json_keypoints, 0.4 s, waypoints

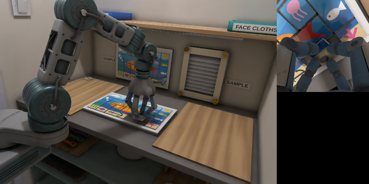R 433 -316 54, 0 1 -100, -100 -4 0, 28, tips 0 -23 155, 24 0 155, 0 24 155, -23 0 155. Base. Camera -266 -631 455, 84 40 -37, 45 -89 6
{"arm": {"points": [432.9, -316.6, 173.7, 457.0, -315.0, 53.8, 409.3, -317.0, 53.7], "thumb": [0.0, -23.2, 155.3], "index": [23.9, 0.0, 155.1], "middle": [0.0, 23.5, 154.8], "ring": [-22.7, 0.0, 155.4]}, "base": [0.0, 0.0, 0.000]}

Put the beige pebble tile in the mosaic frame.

{"arm": {"points": [422.1, -332.2, 171.0, 438.6, -333.0, 51.0, 405.7, -332.1, 51.0], "thumb": [0.0, -13.3, 150.4], "index": [7.6, 0.0, 147.5], "middle": [0.0, 6.7, 146.7], "ring": [-5.7, 0.0, 147.0]}, "base": [0.0, 0.0, 0.001]}
